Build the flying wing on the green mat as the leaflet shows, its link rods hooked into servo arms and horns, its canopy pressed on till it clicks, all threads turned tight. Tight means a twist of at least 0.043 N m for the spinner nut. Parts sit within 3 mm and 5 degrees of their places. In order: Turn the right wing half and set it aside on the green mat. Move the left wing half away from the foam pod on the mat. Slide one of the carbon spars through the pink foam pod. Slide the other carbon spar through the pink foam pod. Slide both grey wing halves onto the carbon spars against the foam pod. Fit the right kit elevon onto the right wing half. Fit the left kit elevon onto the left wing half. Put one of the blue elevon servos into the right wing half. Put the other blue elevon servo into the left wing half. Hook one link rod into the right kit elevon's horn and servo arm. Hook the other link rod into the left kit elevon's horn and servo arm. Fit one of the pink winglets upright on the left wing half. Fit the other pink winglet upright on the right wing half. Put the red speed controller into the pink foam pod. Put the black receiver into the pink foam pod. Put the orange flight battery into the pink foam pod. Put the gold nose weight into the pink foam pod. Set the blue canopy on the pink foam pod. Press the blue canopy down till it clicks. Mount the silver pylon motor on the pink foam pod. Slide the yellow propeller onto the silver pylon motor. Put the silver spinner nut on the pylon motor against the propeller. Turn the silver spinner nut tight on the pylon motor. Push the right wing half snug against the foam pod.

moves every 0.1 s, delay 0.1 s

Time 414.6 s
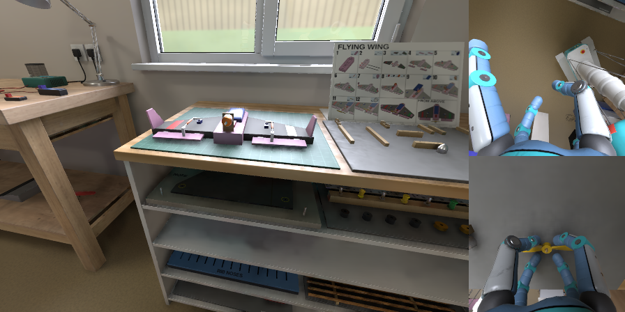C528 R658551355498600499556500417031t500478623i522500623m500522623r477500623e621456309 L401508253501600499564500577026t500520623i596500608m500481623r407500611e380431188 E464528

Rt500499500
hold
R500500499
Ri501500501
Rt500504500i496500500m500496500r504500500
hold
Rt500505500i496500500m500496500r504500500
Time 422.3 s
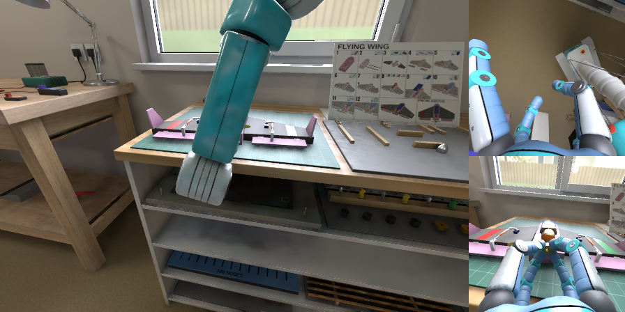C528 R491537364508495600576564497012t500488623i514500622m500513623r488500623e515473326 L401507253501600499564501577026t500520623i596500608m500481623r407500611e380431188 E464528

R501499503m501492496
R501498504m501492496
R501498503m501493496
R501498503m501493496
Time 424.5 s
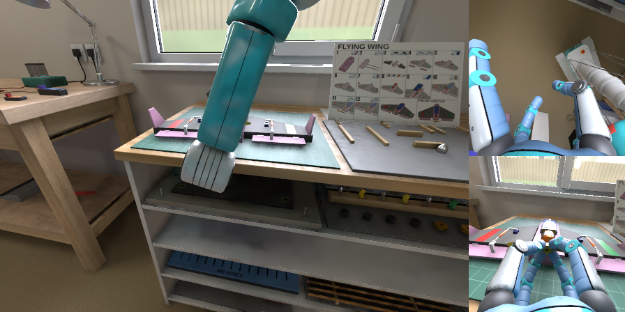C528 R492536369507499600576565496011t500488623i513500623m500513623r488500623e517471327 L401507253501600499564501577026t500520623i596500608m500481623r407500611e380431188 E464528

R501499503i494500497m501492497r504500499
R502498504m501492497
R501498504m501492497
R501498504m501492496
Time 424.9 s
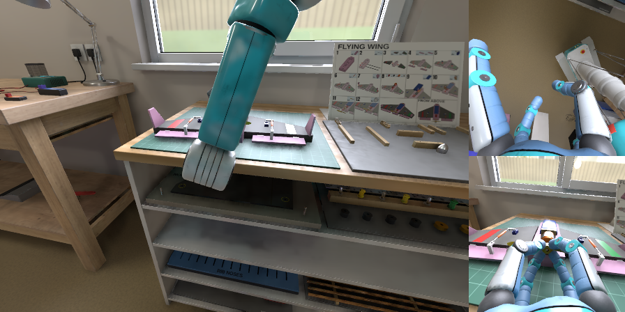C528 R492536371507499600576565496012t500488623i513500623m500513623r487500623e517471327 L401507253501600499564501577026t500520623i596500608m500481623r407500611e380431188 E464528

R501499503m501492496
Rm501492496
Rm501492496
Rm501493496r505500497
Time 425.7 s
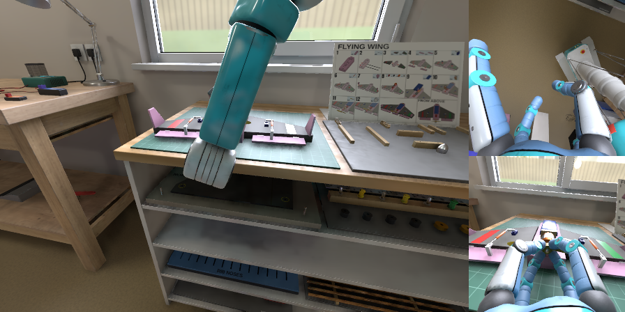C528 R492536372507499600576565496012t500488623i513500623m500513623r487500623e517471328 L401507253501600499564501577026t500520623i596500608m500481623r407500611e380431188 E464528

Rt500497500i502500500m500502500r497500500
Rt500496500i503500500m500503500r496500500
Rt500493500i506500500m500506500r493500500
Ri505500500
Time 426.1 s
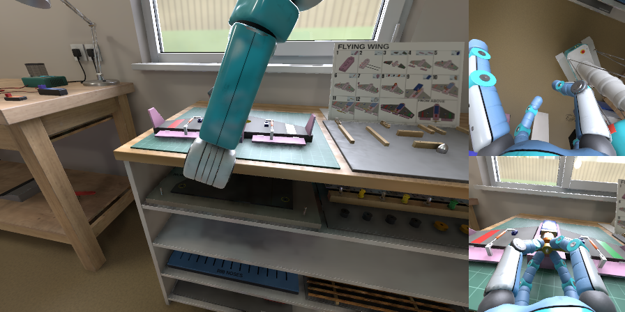C528 R492536372507499600576565496018t500484623i516500623m500516623r484500623e517471328 L401507253501600499564501577026t500520623i596500608m500481623r407500611e380431188 E464528

hold
hold
hold
R500498497
R500498490
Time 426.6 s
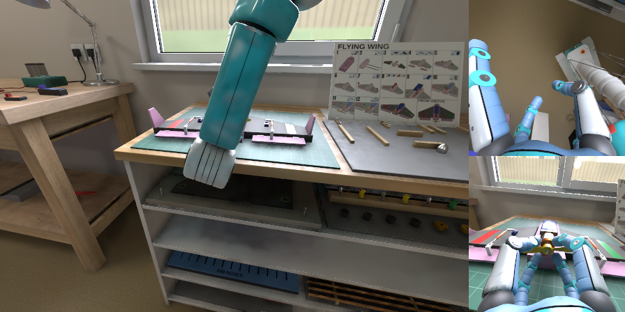C528 R492536372507499600576565496028t500479623i520500623m500520623r479500623e517471328 L401507253501600499564501577026t500520623i596500608m500481623r407500611e380431188 E464528

R499498485
R499499485
R500498484t500501500m500499500r501500500
R500497480499500500500t500505498i494500498m500494498r506500498
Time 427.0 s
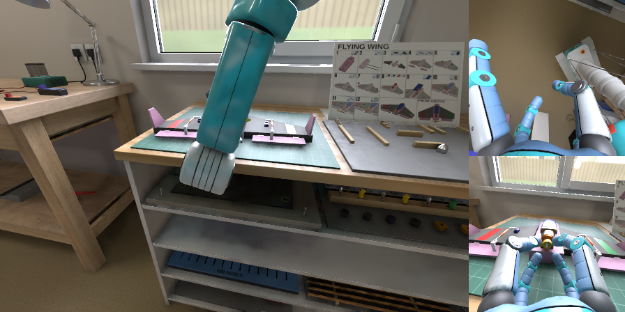C528 R492536367507499600576565496028t500479623i520500623m500521623r479500623e516471327 L401507253501600499564501577026t500520623i596500608m500481623r407500611e380431188 E464528

R504489485497500501500t500502500i499500500m500499500r502500500
R513474504492501502500t500503498i495500498m500495498r505500498
R523463523488501503500t500500501i501500501m500500501r500500501
R531461533484500504500t500501499i498500499m500497499r502500499e550438514
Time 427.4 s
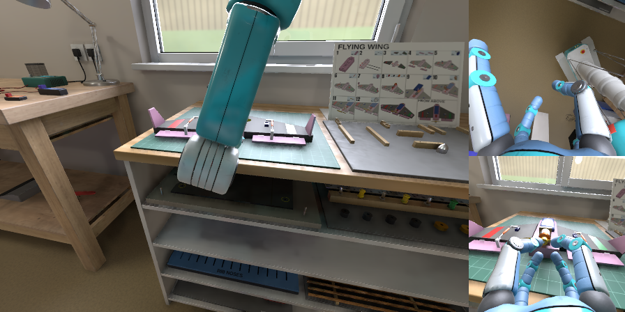C528 R494531363507505600575565491022t500482622i517500622m500518622r482500622e519464328 L401507253501600499564500577026t500520623i596500608m500481623r407500611e380431188 E464528

R539468534481500504500t500503499i496500498m500495498r504500498e562442510
R547480531479501505500t500499500i501500500m500499500r500500501e572453506
R554491527477501505500t500502500i497500500m500497499r504500499e579467501
R557496520477501505500t500502500i497500500m500497499
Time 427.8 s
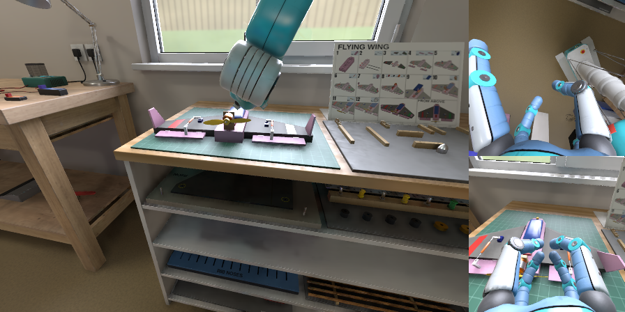C528 R511519378507532594571565473016t500484622i515500621m500514621r485500621e545440333 L401508253501600499564500577026t500520623i596500608m500481623r407500611e380431188 E464528

R558498515477501505500t500503499r504500498e590490488
R559499511477502505500t500498501i503500502m500504502r496500502e595508482
R561499509478502504500e591519474
R563500505479501504500e579524468
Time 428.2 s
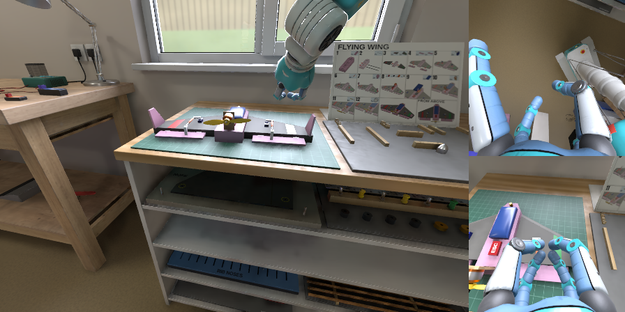C528 R535520385506563577566555450013t500486622i513500621m500512621r487500621e583436329 L401508253501600499564500577026t500520623i596500608m500481623r407500611e380431188 E464528

R563502501480502504500e563524467
R563505498482502503500e547520469
R562509494483502502500e535514472
R561511491483501502500e526509475
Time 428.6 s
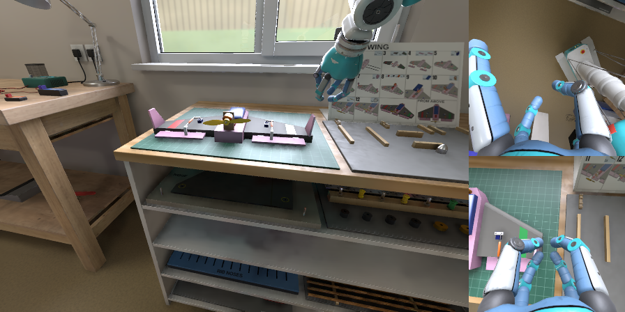C528 R562522386503584554562541433020t500483623i517500623m500517623r483500623e612445316 L401508253501600499564500577026t500520623i596500608m500481623r407500611e379431188 E464528

R559513488484501502500e519507479
R558514485485502502500
R558513482485502501500
R557512480485501501500
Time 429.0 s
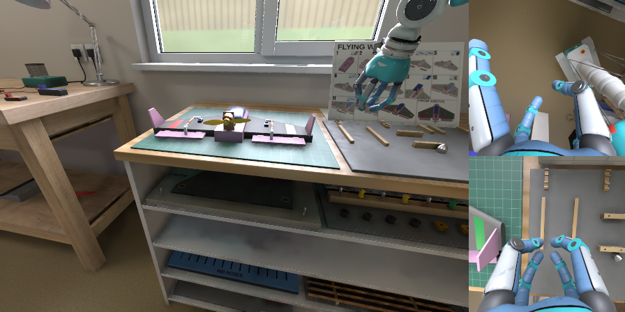C528 R588528381501595532558525423020t500483623i517500623m500517623r483500623e621449306 L401508253501600499564501577026t500520623i596500608m500481623r407500611e380431188 E464528

R556512477486501501500
R555512475487502501500
R552511474488502501500
R546511476489501501500
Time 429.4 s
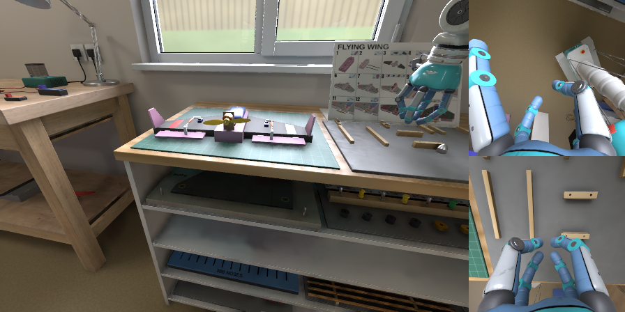C528 R612534371500599511556509418020t500483623i517500623m500517623r483500623e625450300 L401508253501600499564501577026t500520623i596500608m500481623r407500611e380431188 E464528

R536512481492500500500e497497504
R520515489496500500500e494496509
R507515495498500500500
R501508500
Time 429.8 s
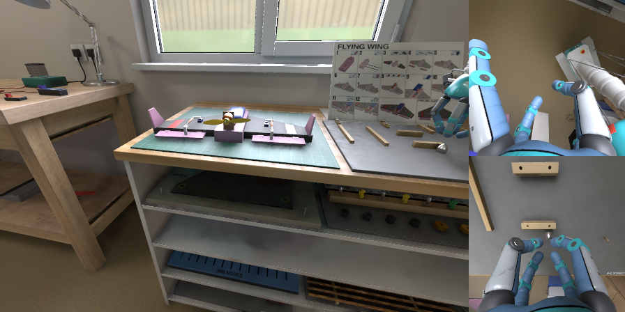C528 R628540363499600499555500417020t500483623i517500623m500517623r483500623e625449301 L401507253501600499564501577026t500520623i596500608m500481623r407500611e380431188 E464528

R500502500
hold
hold
R501503500
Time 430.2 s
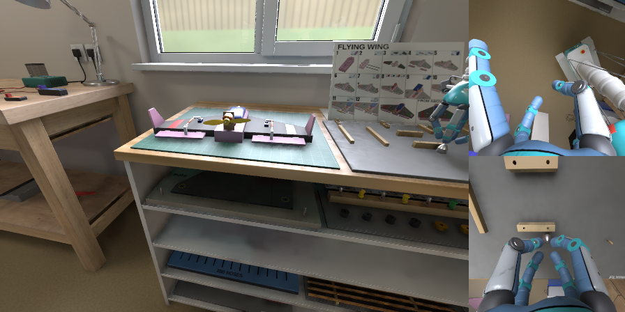C528 R628543363499600499555500417020t500483623i517500623m500517623r483500623e624449302 L401508253501600499564500577026t500520623i596500608m500481623r407500611e380431188 E464528

R501508500
R501509500500501500500
R501507500
R500504500
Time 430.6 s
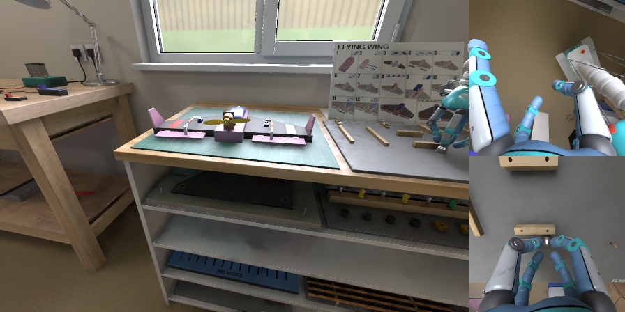C528 R628546363499600499555500416020t500483623i517500623m500517623r483500623e623450304 L401508253501600499564501577026t500520623i596500608m500481623r407500611e380431188 E464528

hold
R500499499
Rt500504500i496500500m500496500r504500500
Ri495500500m500495500r505500500
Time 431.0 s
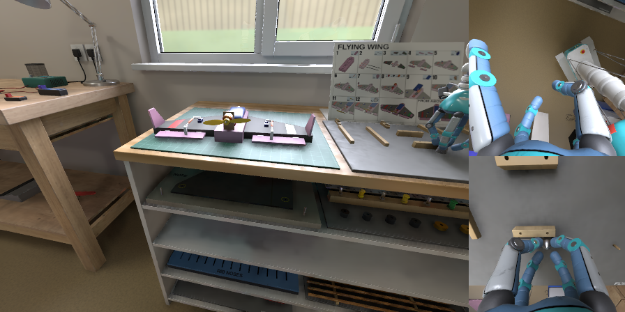C528 R628547363499600499554500416020t500483623i517500623m500517623r483500623e622450305 L401508253501600499564501577026t500520623i596500608m500481623r407500611e380431188 E464528

Rt500504500i494500500m500495500r506500500
Rt500504500i494500500m500495500r506500500
Rt500504500i494500500m500495500r506500500
Rt500499500i500500499m500495500r506500499
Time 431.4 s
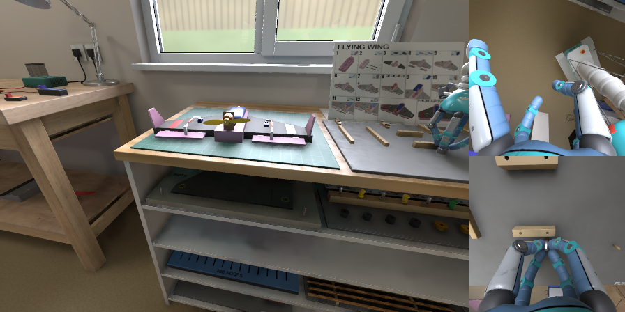C528 R628547363499600499554500416009t500488623i511500624m500511623r489500624e623450305 L401508253501600499564501577026t500520623i596500608m500481623r407500611e380431188 E464528

Rt500499500m500494500r501500499
Rt500503499i494500497m500497498r505500497
Ri493500498m500497497r505500497
hold
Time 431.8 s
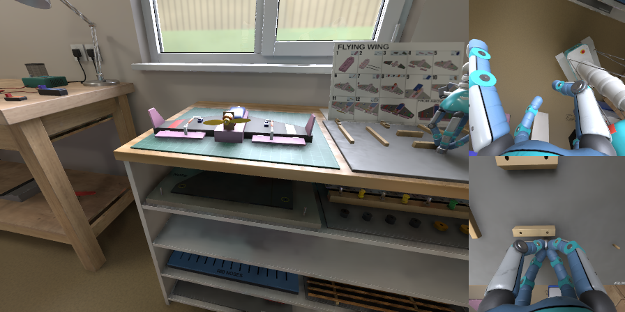C528 R628547363499600499554500416006t500488623i510500623m500508624r491500623e623450305 L401508253501600499564501577026t500520623i596500608m500481623r407500611e380431188 E464528

hold
R499500496r504500499
R498500493
R498500491
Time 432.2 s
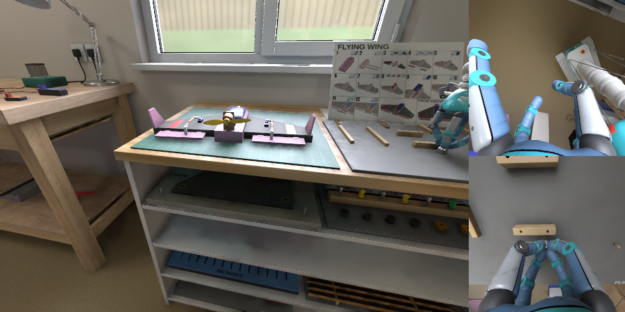C528 R628547362499600499554500416005t500489623i509500623m500508622r491500623e623450304 L401508253501600499564501577026t500520623i596500608m500481623r407500611e380431188 E464528

R499500491t500502499i496500499r503500499
R500500494t500501500i499500500m500499500r501500500
Rt500499500i501500500m500501500r499500500
Rt500498500i502500500m500502500r498500500
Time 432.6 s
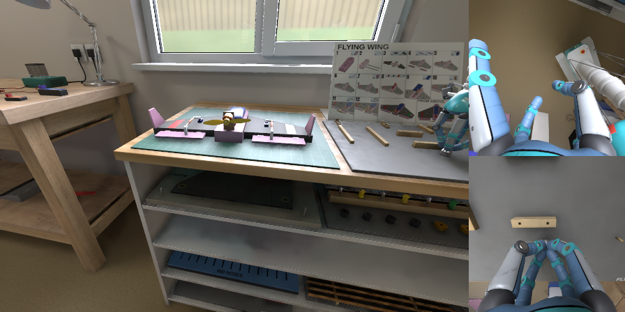C528 R627547359499600499554500416005t500489624i509500624m500508622r491500624e624449302 L401508253501600499564500577026t500520623i596500608m500481623r407500611e380431188 E464528

Rt500496500i504500500m500504500r496500500
Rt500495500i505500500m500505500r495500500
Rt500489499i513500499m500511500r487500499
Rt500493500i510500500m500510501r489500500
Rt500496500i507500500r493500500
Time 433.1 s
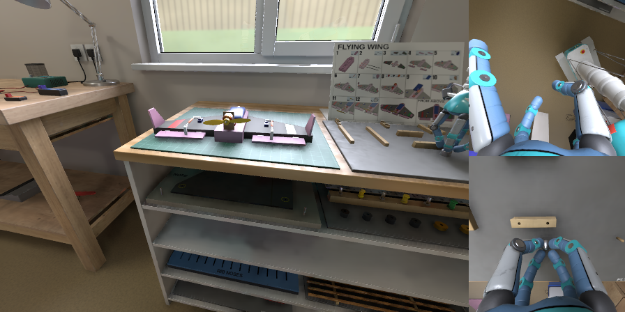C528 R627547359499600499554500416017t500483623i515500623m500513622r486500623e624449302 L401508253501600499564501577026t500520623i596500608m500481623r407500611e380431188 E464528

Ri502500500
hold
hold
R499505499
R499511499t500505500i496500500m500496500r504500500
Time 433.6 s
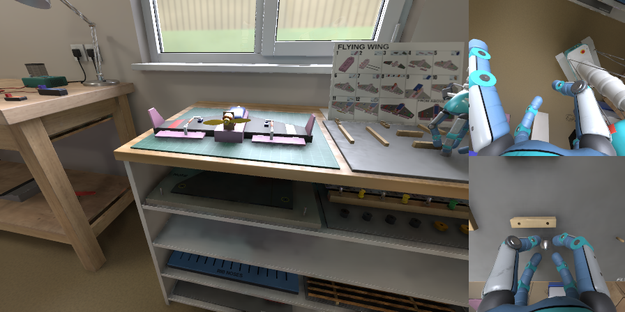C528 R627547359499600499554500416029t500478623i521500623m500520623r479500623e624449302 L401508253501600499564501577026t500520623i596500608m500481623r407500611e380431188 E464528

R499509500i495500500m500495500r505500500
Rt500505500i495500500m500495500r505500500
Rt500505500i495500500m500495500r506500500
Rt500505500i495500500m500495500r506500500
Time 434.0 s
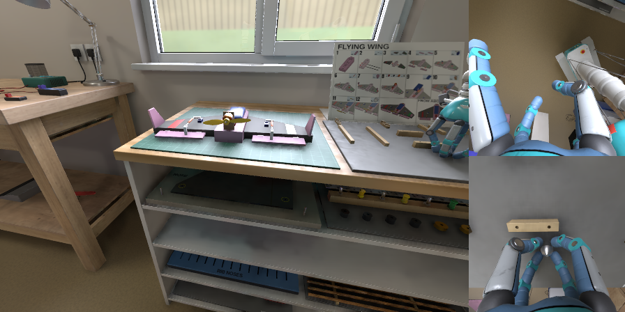C528 R627551359499600499554500416020t500483623i517500623m500517623r483500623e623450304 L401508253501600499564501577026t500520623i596500608m500481623r407500611e380431188 E464528

Rt500505500i495500500m500495500r506500500
Rt500502499i498500499m500497499r503500499
Rt500505497i493500496m500492496r507500496
Rt500507496i491500495m500490494r509500494
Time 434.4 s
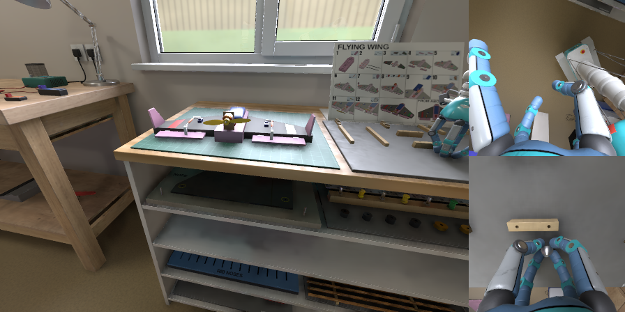C528 R627550359499600499554500416015t500486624i515500624m500515624r486500624e623450304 L401508253501600499564501577026t500520623i596500608m500481623r407500611e380431188 E464528

Rm500491495r509500495
Rt500506497
Rr508500496
hold
R500497500
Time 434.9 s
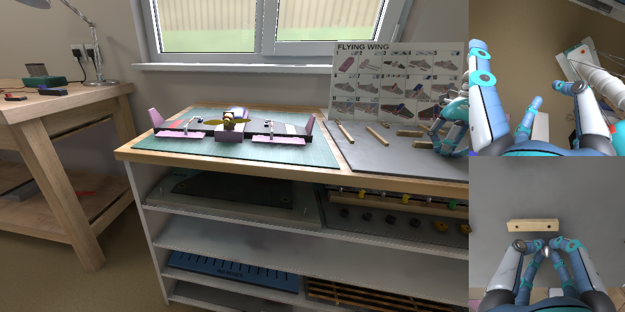C528 R627551359499600499554500416013t500487623i514500623m500514623r487500623e623450304 L401508253501600499564501577026t500520623i596500608m500481623r407500611e380431188 E464528

R500487500
R496478503501499500500
R480476511505498500500
R463478521509498499500
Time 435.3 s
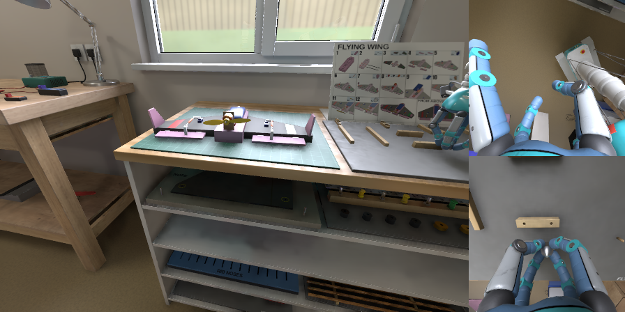C528 R625545360499600500555501417013t500487623i514500623m500514623r487500623e624449302 L401508253501600499564501577026t500520623i596500608m500481623r407500611e379431188 E464528

R453480527511497498500
R449481528512497498500
R447481526513497498500
R446481524514496497500
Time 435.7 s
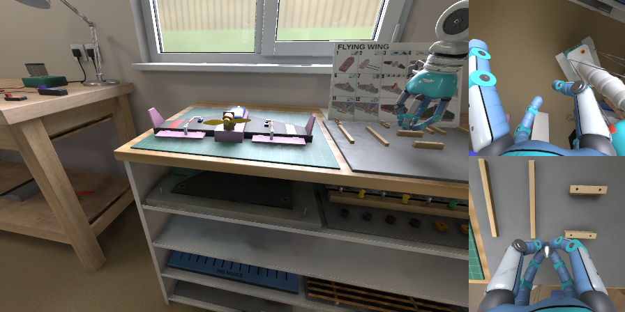C528 R605536372501599517559513420013t500487623i514500623m500514623r487500623e624448302 L401508253501600499564501577026t500520623i596500608m500481623r407500611e380431188 E464528

R445480521515496497500
R445480519515497497500
R445479516516497497500
R443479514517496496500
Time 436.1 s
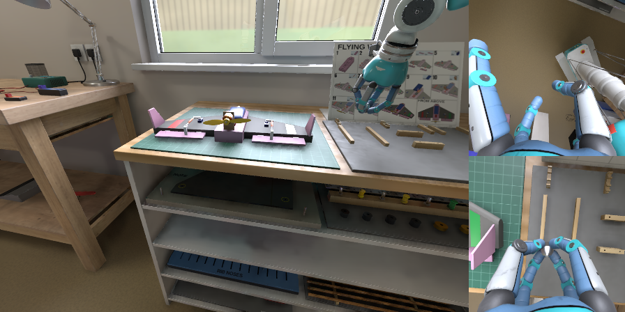C528 R581528381504592539564527428013t500487623i514500623m500514623r487500623e620448308 L401508253501600499564501577026t500520623i596500608m500481623r407500611e380431188 E464528

R442481511517496495500
R441485508518496495500
R439490505520496494500e467505532
R439494501521496494500
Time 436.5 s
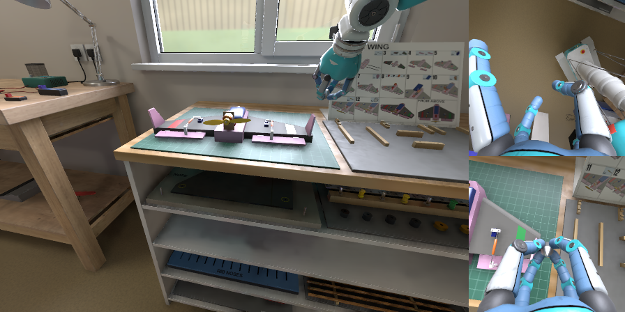C528 R555521386507578562571540441013t500487623i514500623m500514623r487500623e611450318 L401508253501600499564501577026t500520623i596500608m500481623r407500611e380431188 E464528

R438496497522496493500
R439498492523497492500
R440499487524497492500
R441500482524497492500e431525525
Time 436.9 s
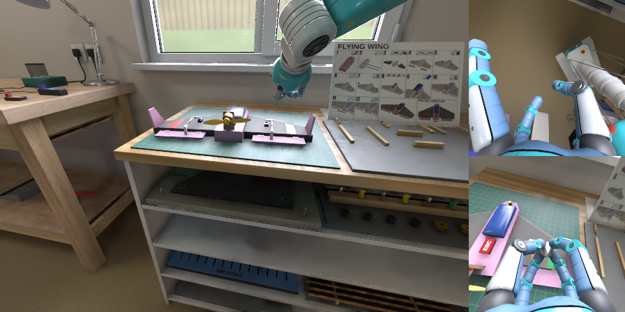C528 R528519384510552585578548461013t500487623i514500623m500514623r487500623e590456333 L401507253501600499564501577026t500520623i596500608m500481623r407500611e380431188 E464528

R443503475523498491500e420520517 Le500500500
R446508469522499491500e409513507
R453520467519499491500e406516495
R461530467517499493500e411521484
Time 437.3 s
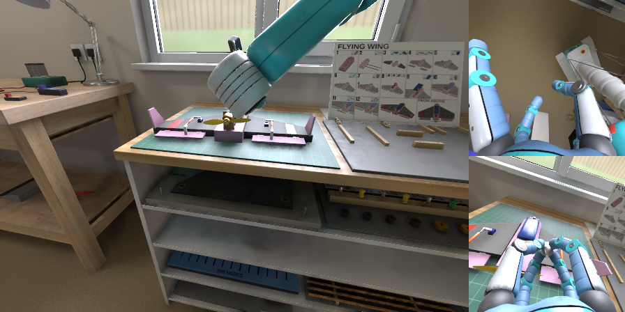C528 R504521373512519597585548480013t500487623i514500623m500514623r487500623e556465340 L401508253501600499564501577026t500520623i596500608m500481623r407500611e380431188 E464528

R470538470514500494500e420528475
R476535477511500495500e435526471
R486521493507500497500e458513477
R496508507e480502488
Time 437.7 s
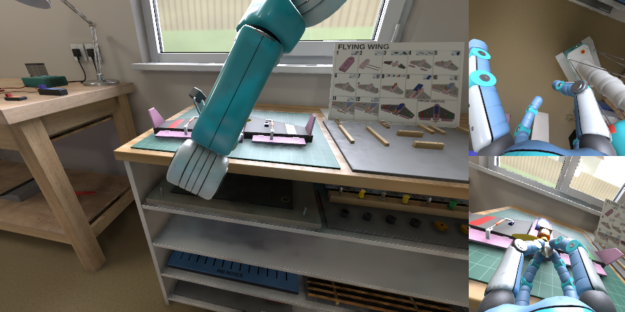C528 R491535362512498599589544490013t500487623i514500623m500514623r487500623e522474330 L401507253501600499564500577026t500520623i596500608m500481623r407500611e380431188 E464528

R501501509
hold
hold
R500499499
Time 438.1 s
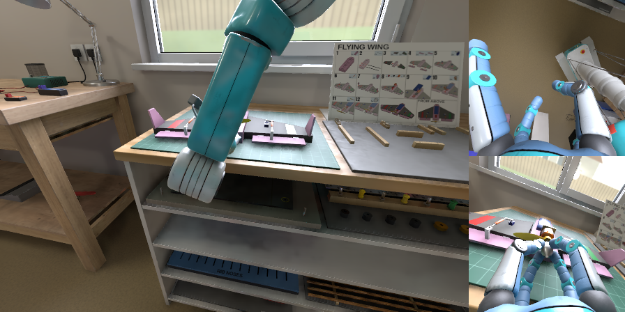C528 R491537365512497599589544490013t500487623i514500623m500514623r487500623e517475327 L401508253501600499564501577026t500520623i596500608m500481623r407500611e380431188 E464528

R500499500
R501499503
R502498506
R502498506
R501498504r507500497
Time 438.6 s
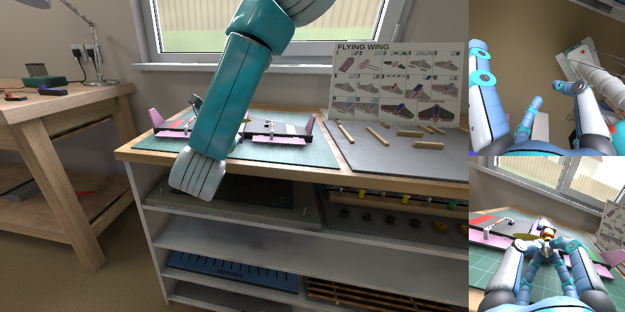C528 R491537367512497599589544490013t500487623i514500623m500514623r487500623e518475327 L401508253501600499564501577026t500520623i596500608m500481623r407500611e380431188 E464528

R501498503
R501498503
hold
R501499500
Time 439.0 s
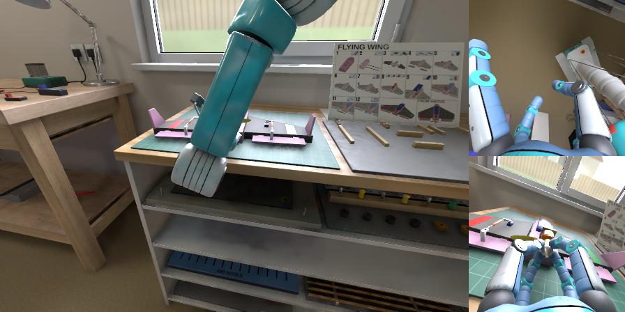C528 R492537369512497599589544490013t500487623i514500623m500514623r487500623e518474328 L401508253501600499564501577026t500520623i596500608m500481623r407500611e380431188 E464528

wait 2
R501498500
hold
R501497501
hold
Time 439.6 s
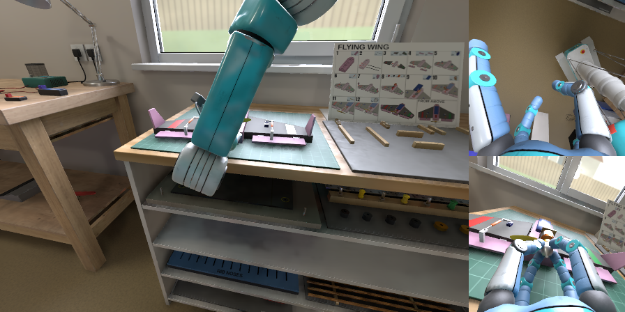C528 R492536369512497599589544490013t500487623i514500623m500514623r486500623e518474328 L401508253501600499564501577026t500520623i596500608m500481623r407500611e380431188 E464528

R500498500
hold
hold
hold
R501498501498499500500
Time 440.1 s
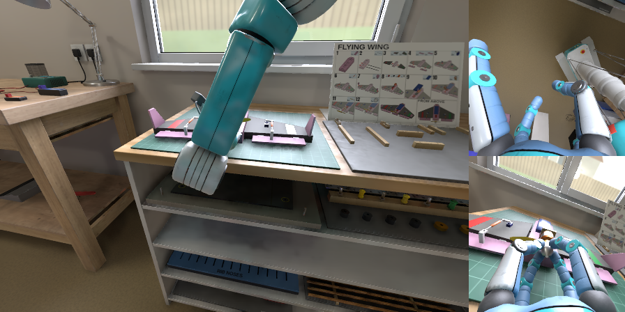C528 R492536369512497599589544490013t500487623i514500623m500514623r486500623e518474328 L401508253501600499564501577026t500520623i596500608m500481623r407500611e380431188 E464528

R501497502496499501500
R501496502497500501500
hold
hold
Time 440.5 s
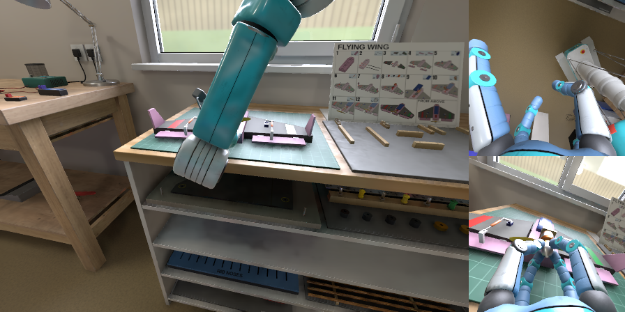C528 R492536370512501599589544489013t500487623i514500623m500514623r486500623e520472329 L401508253501600499564501577026t500520623i596500608m500481623r407500611e380431188 E464528

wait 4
R501498500
hold
hold
hold
R501498499503501523500
R501498499506501545500t500507496r508500496e509507505
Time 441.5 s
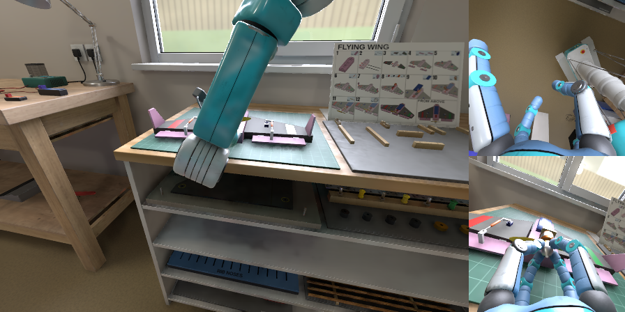C528 R492536370512501599589544489013t500487623i514500623m500514623r486500623e520472329 L401508253501600499564501577026t500520623i596500608m500481623r407500611e380431188 E464528

R501499500507501554500e504504502
R500499500508501555500e505505502
R500498499508502555500
R501498499507501551500t500505498i493500497m500493497r506500498
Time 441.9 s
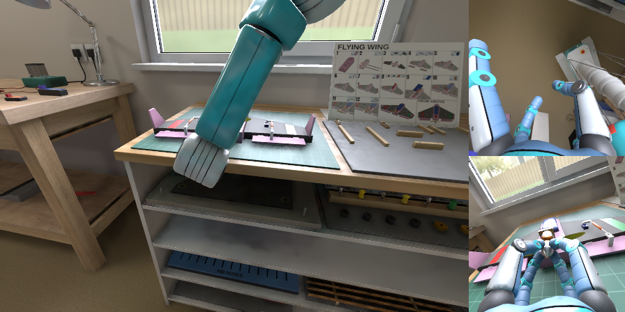C528 R492536370512501599536593495013t500487623i514500623m500514623r487500623e523474331 L401508253501600499564500577026t500520623i596500608m500481623r407500611e380431188 E464528

R501498500504500532500t500502499i498500499m500497499r502500499
R500499499501500512500t500499500i501500500m500501500r499500500
Rt500498500i502500500m500502500r498500500
Rt500497500i503500500m500503500r497500500
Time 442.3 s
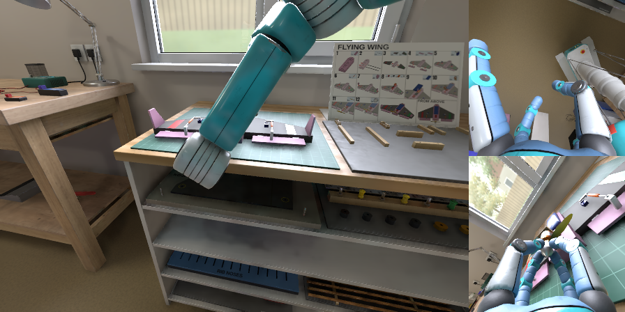C528 R492536370512502599487599500015t500486623i515500623m500515623r486500623e528478333 L401508253501600499564501577026t500520623i596500608m500481623r407500611e380431188 E464528

R501498500
hold
hold
R500499499500500497500t500497500i503500500m500503500r496500500
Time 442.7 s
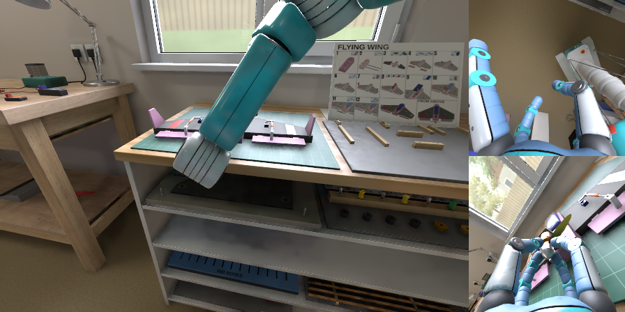C528 R492536370512502599487599500021t500483623i517500623m500518624r483500623e528478333 L401508253501600499564501577026t500520623i596500608m500481623r407500611e380431188 E464528

R500501496500500479500t500496500i504500500m500504500r496500500
R500503494499500459500t500496500r496500500e470493486
R500502496497501450500e466488483
R500498499494501449500
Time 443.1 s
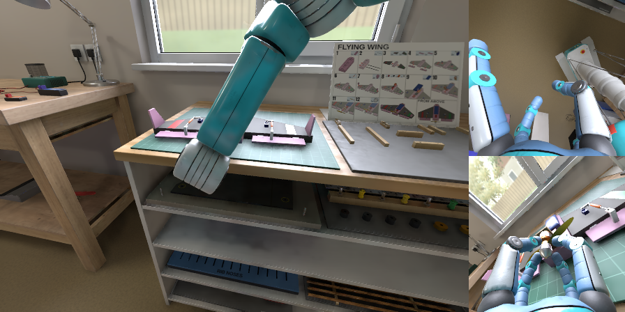C528 R492537369512498599519598500028t500480623i520500623m500521624r480500623e522476330 L401508253501600499564501577026t500520623i596500608m500481623r407500611e380431188 E464528

R501498499493501449500
R501499499493501449500
R501499499493502449500e487495491
R501499499493502449500
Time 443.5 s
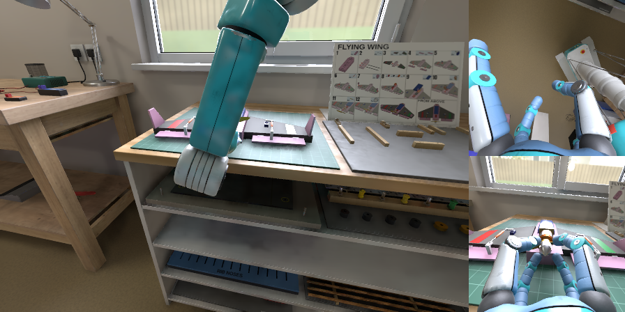C528 R492537369512497599582557492030t500479623i521500623m500522624r478500623e513472324 L401508253501600499564501577026t500520623i596500608m500481623r407500611e380431188 E464528

R501499499493501450500
R500498499493501450500e492495493
R500498499493501449500e499499499
R501499500492501449500t500504500i496500500m500495500r505500500e501500501
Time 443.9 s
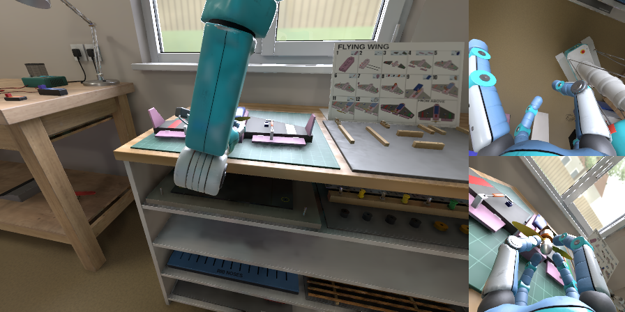C528 R492536369512496599598485487030t500479623i521500623m500522624r478500623e508470321 L401508253501600499564500577026t500520623i596500608m500481623r407500611e380431188 E464528

R501499500492501449500t500505500i495500500m500494500r506500500e500499500
R500498499493501449500t500505500i495500500m500494500e499500499
R500499499493501449500t500505500i495500500m500493500r506500500e499501499
R501499499493501452500t500505500i495500500m500494500r506500500e500500500
